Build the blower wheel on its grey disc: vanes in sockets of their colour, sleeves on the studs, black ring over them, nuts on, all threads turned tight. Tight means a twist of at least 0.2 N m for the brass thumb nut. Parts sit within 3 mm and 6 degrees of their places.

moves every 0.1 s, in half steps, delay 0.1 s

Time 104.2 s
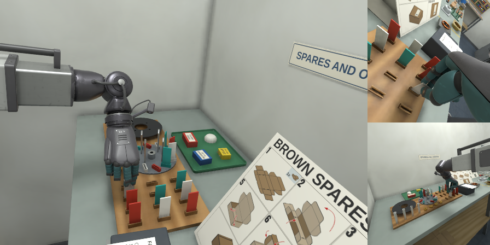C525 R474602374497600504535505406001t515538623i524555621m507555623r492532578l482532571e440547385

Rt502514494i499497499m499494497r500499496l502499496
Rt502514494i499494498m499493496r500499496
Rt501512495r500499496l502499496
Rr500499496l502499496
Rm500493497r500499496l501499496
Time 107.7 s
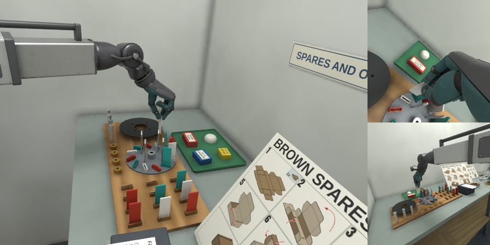C525 R486588440498600500590501543000t515541622i524555621m506554623r492529564l483531556e444535410

R501540496502486501500
R501522498
hold
hold
hold
R501502498498504499500
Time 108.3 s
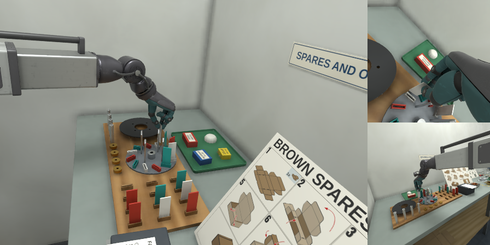C525 R486595440498600501586501551000t515541622i524555621m506554623r492529564l483531556e445542407

R497504497498510499500
R493506495496516500500
R493506495496518500500
R497508497
R499510497498504499500
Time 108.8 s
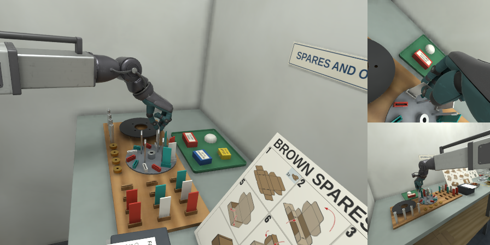C525 R485596439498600499591502541000t515541622i524555621m506554623r492529564l483531556e443543409

R501512498
R503512499
R503512499
R501512498
R501512498
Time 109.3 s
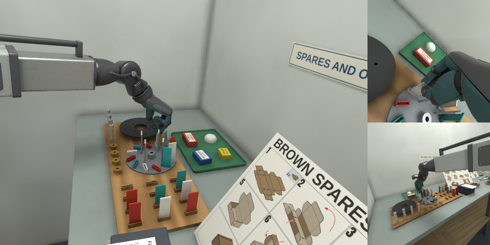C525 R485599438499600498591502540000t515541622i524555621m506554623r492529564l483531556e442545410

R503512499
hold
R503500499
hold
hold
hold
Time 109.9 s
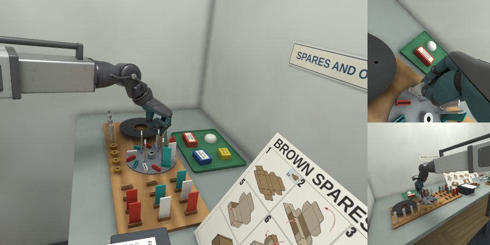C525 R485601438499600498591502540000t515541622i524555621m506554623r492529564l483531556e443547409

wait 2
Rt501510496i498494498r500500499
Rt500505498i499497499m500497498
Rt500499500i501500500m500501500r499500500l499500500
Ri501501500r499500500l499500500
Rm500501500r500500499l501500500
Rt500499500i500501500m500501500r501500500l501500500
R500500500t500498500i500502500m500502500r500500501l501500501
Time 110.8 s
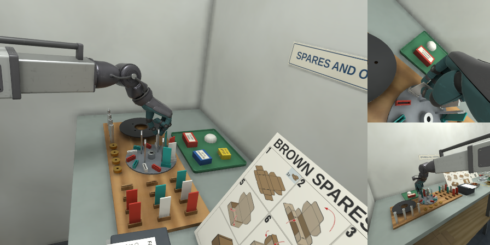C525 R485601438499600498591502540002t515539622i524556621m506556623r492529564l482531556e443547409

Ri500502500
Rt500498500i500503501m500502500r500500503l500500503
Rt500498500i500504501m500503500r500500503l500501505
Ri500504501r500502509l500500506
Rl500500509
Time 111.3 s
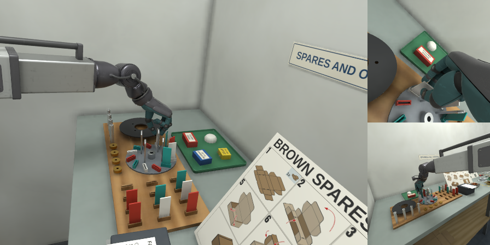C525 R485601438499600498591502540008t515536622i524560622m506559623r492529568l482532560e442547410

Rr499501506l500500505
Rr499501505l500501506
Ri500499500
Ri500498500r500501502
Rl500501502
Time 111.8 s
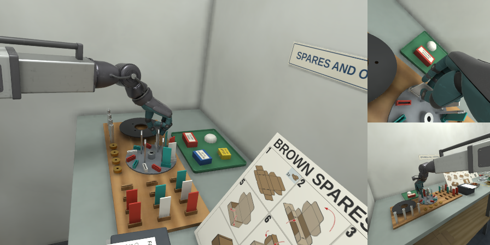C525 R485601438499600498591502540010t515536622i524562622m506560623r491531578l482532569e442547410

hold
R503484499500504500500l500500501
R501464496500508500500
R500448485500518500500
R497442469499530502500
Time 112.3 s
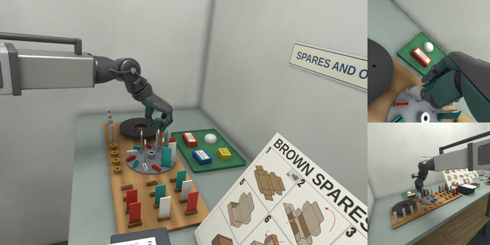C525 R485597438499600498593502538009t515536622i524560622m506560623r491532578l482532570e442544410

R496452451499538502500
R495470438499540502500
R495486431500540500500
R496494429500540500500
R496500429499540502500
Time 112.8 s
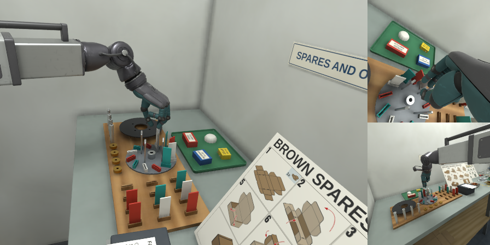C525 R483587424498600499600502504009t515536622i524560622m506560623r491532578l482532570e438535405

R497502432499538502500
R496502434499540502500
R496502434499540502500
R495502436499540502500
R495504436499540502500
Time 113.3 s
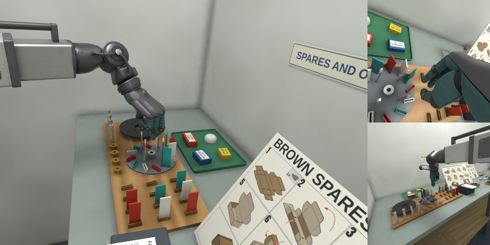C525 R482587407496600501595504468009t515536622i524560622m506560623r491532578l482532570e436535398

R495504436499538502500
R496504434500538500500
R496504434500540500500
R495506436499540502500
R496508434499540502500
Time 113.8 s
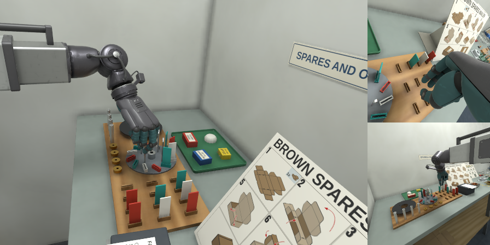C525 R480588390497600503578504437009t515536622i524560622m506560623r491532578l482532570e437535391

R494508433499540502500
R495510431500538500500
R495514431500538500500
R495518431499538502500
R495522438499534502500
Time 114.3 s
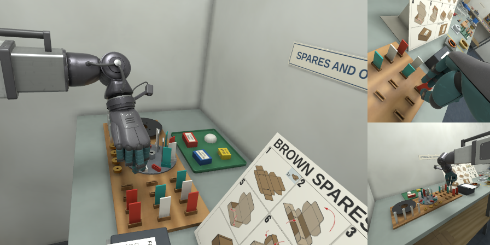C525 R478590372497600504551505414009t515536622i524560622m506560623r491532578l482532570e440537382

R496526455500526500500
R499528476500518500500
R502520490499510502500
hold
R502502501
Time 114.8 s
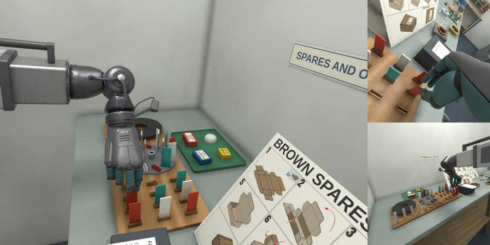C525 R477596364497600505535506406009t515536622i524560622m506560623r491532578l482532570e443542376

R502502501500500500500
hold
R500510500
R499524502
R501528503498498499500
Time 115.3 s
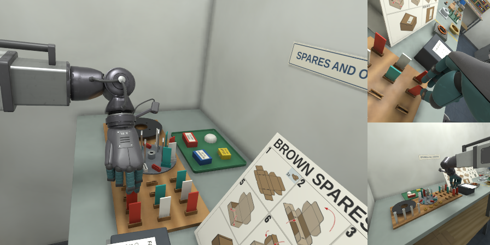C525 R477597364497600505534505406009t515536622i524560622m506560623r491532578l482532570e443543376

R502524501
R503516499
hold
hold
Ri500502500m500499500
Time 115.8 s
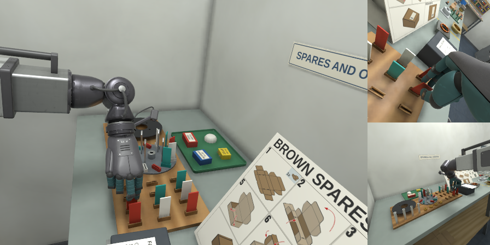C525 R477602364498600504535505407009t515536622i524560622m506560623r491532578l482532570e443547376

Rt500504500i500499500m500495500
hold
Rt500504500m500495500
Rt500504500i500497499m500495500
Rt500499500i500495499m500499500
hold
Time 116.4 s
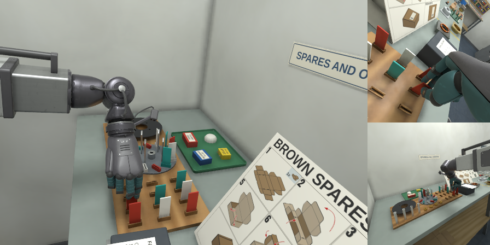C525 R477602364498600504535505407002t515539622i524558622m506554624r491532578l482532570e443547376

Ri500502500
Ri499500500
Ri500496499
Rt501505499i499497499m500497499
Rt501510497i499496499m499495498r500499496l501500498
Rt502514494i498495498m499493496l502499496
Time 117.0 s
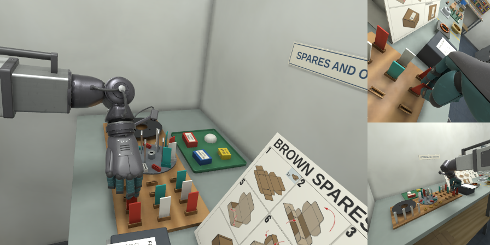C525 R477602364498600504535505407001t515538622i524554621m506554623r491532578l482532570e443547376

Rr500499496
Ri499494498m500493497r500499496l502500496
Rt501512495r500499496l501499496
Rr500499496l501499496
R500498500r500499496l501499496
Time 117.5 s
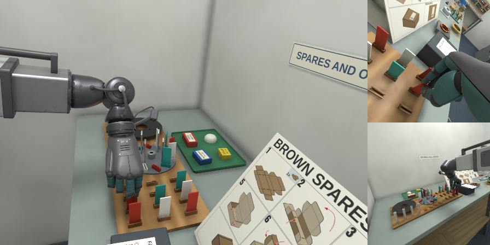C525 R477602364498600504535505407000t515540621i523554621m506553623r491530573l483531564e443547376

R502484501500496500500r500499496l501500496
R502464501500490500500r500499496
R502446505500480500500r500499496l500500498
R501434509500468500500r500500496l500501498
R502434518500462500500
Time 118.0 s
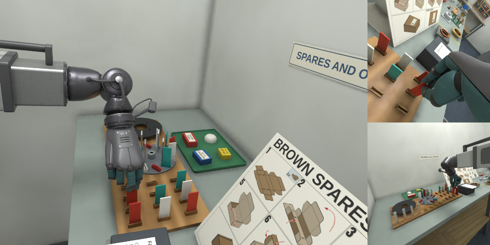C525 R477595364498600504542505409000t515540621i523554621m507553623r492528568l484530558e441541376

R502440529499460497500r500500497
R502450538499460497500
R500456543500460500500r500500497
R502464548500460500500
R501470552501460498500
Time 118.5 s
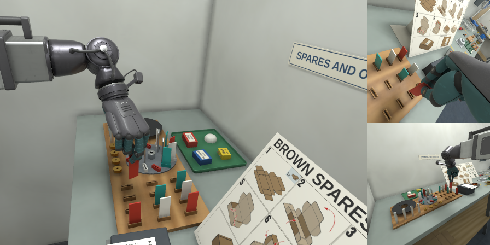C525 R477582371497600502568504427000t515540621i523554621m507553623r492528565l483531556e434529377

R503478553501460498500
R502482555501460498500
R501486556500460500500
R501490556502460501500
R501492556502460501500
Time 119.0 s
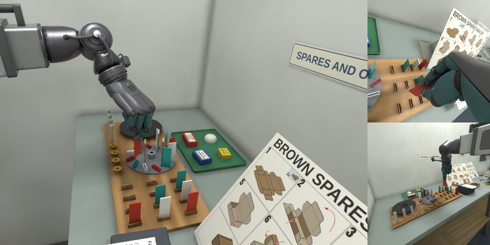C525 R477574386497600501592503460000t515540621i523554621m507553623r492529564l483531556e430525381

R501494556503460499500
R502496555501460498500
R502498555501460498500
R501500556503460499500
R501502556502460501500
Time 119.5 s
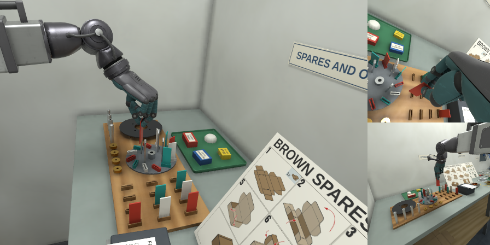C525 R477573399497600500600503492000t515540621i523554621m507553623r492529564l483531556e430524385

R501504556502460501500
R501506556502460501500
R501508556503460499500
R503510557503460499500
R503512557502462501500
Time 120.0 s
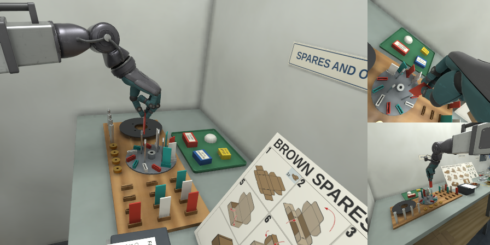C525 R477574416498600500595502532000t515540621i523554621m507553623r492529564l483531556e432524390

R501516556502460501500
R502522555502460501500
R502528555502460501500
R502536550503460499500
R501546546503460499500
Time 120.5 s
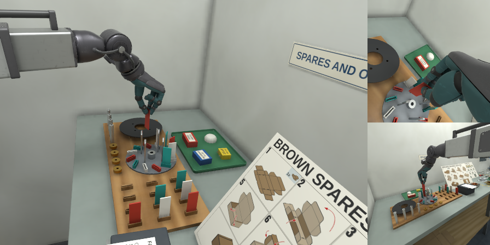C525 R477579431498600500578502563000t515540621i523554621m507553623r492529564l483531556e439528397

R501554535502462501500t500511496m499492496
R501558524502464501500
R502552512502472501500
R503542503502480501500
R503524499
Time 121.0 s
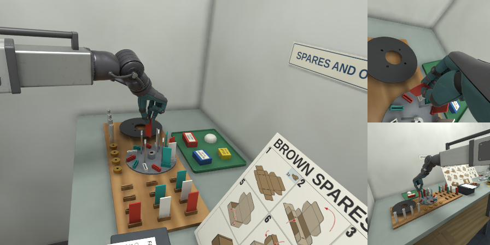C525 R477592439498600500553501585000t515540622i523553621m506553623r492529564l483531556e446539400

R501510498
R500502500500500500500
hold
hold
R501502496498506499500
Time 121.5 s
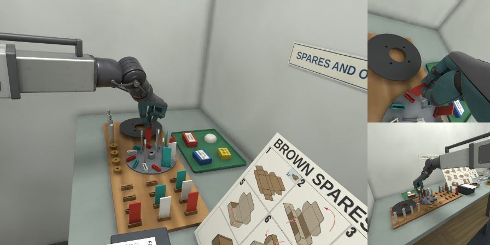C525 R477595440498600501549500587000t514540622i523553621m506553623r492529564l483531556e447542400

R498504493498514499500
R497506492498520499500
R498508493498518499500
R501512496
R501512498
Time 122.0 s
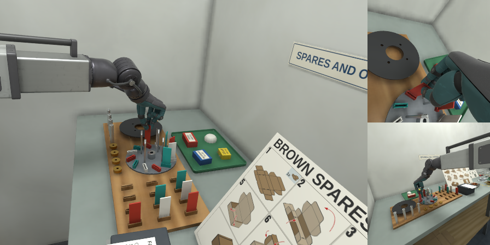C525 R476596438499600499559501581000t514540622i523553621m506553623r492529564l483531556e443543400

R503512499
R503512499
R503512499
R501512498
R501512498
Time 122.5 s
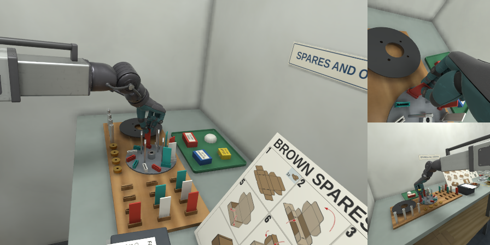C525 R477600438499600499560501580000t514540622i523553621m506553623r492529564l483531556e443546400

R502510501
R502504501
R501500498
hold
hold
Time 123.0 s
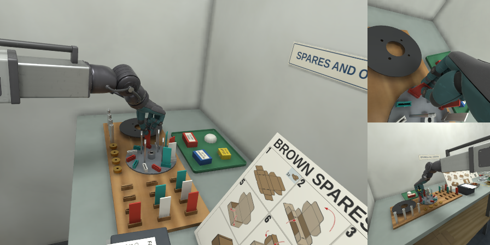C525 R476601438499600499560501580000t514539622i523553621m506553623r492529564l483531556e443547400

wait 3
Rt500508497i499497499m499496498r500500499
Rt500502500i500499500m500499500
Rt500499500i500501500m500501500r499500500l500500499
Rr499500500l500500499
Rt500499499i500501500m500501499r500500499l500500501
Rm500501500r501500500l500500501
R502500501t500496500i500504501m500504500
Rt500497500i500503501m500503500
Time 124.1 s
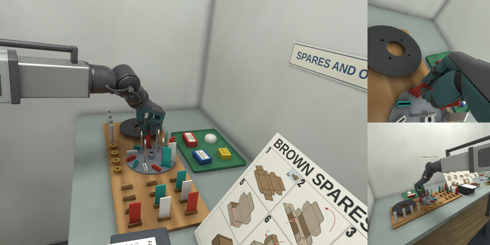C525 R476601438499600499560501580003t514537621i523555621m506555623r492528565l483531556e443547400

Ri500503501m500504500r500500503l500500504
Rt501500500i500502500r499501506
Rl500500506
Ri500501500m500501500l500501509
Ri500501500r500502507l500501509
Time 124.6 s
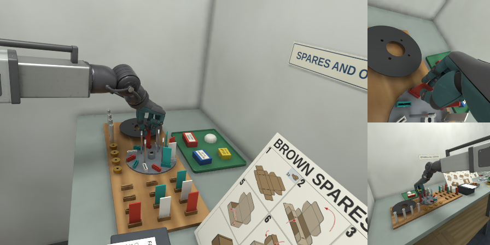C525 R476601438499600499560501580010t515535622i523559622m506560623r492529570l483531561e443547400

Rr500502506
Rr500501503l500500504
Rr500500502l500501502
R503498499l500501502
R503482499500506500500
R503464497500512500500l500500501
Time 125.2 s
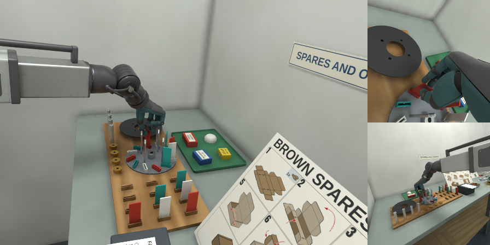C525 R476601438499600499560501580010t515535622i523560622m506560623r492531578l482532569e443547400

R506456491500522500500
R511460483499534502500
R517468474499540502500
R520478467500540500500
R523488464498538499500
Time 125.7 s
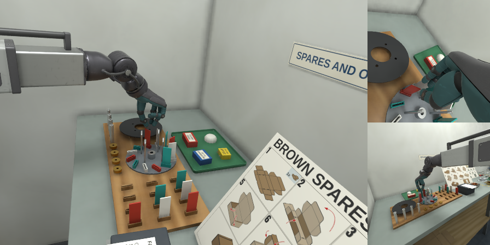C525 R478591435498600499577502564010t515535622i523560622m506560623r492531579l482532570e441539400

R524492462498538499500
R523496464500540500500
R521500463499540502500
R523502464497540501500
R523500464498540499500
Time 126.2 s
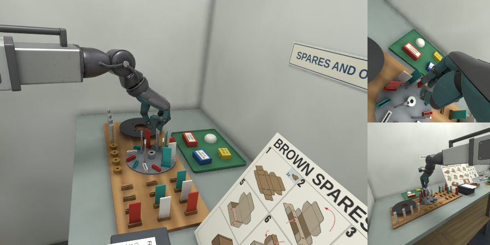C525 R484589425497600500594503533010t515535622i523560622m506560623r492531579l482532570e440537398

R522500466500540500500
R520502465499540502500
R522502466499540502500
R522502466500538500500
R520502465498538499500
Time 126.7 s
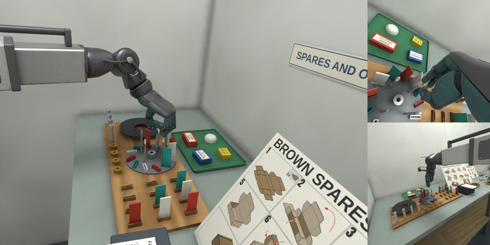C525 R489590416496600500600504497010t515535622i523560622m506560623r492531579l482532570e443537399

R520502465497540501500
R521502468499540502500
R521502468499540502500
R520502465499538502500
R521502463500538500500
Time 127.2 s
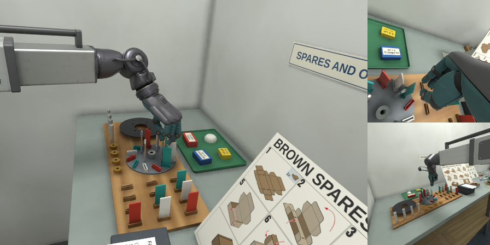C525 R494590407496600501593504462010t515535622i523560622m506560623r492531579l482532570e448537400

R521502463500540500500
R523504464499540502500
R522504466499540502500
R522506466500538500500
R524506462500538500500
